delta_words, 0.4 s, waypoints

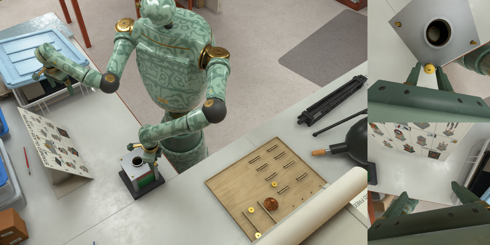R -611 1020 1064, 0 100 0, -87 0 50, 110. L -166 1185 741, 0 100 0, 19 0 98, 38. Base. Camera 2142, -2 77 64, 100 2 0

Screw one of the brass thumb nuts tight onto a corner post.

R right 0 L right 0 ccw 51 B500500500
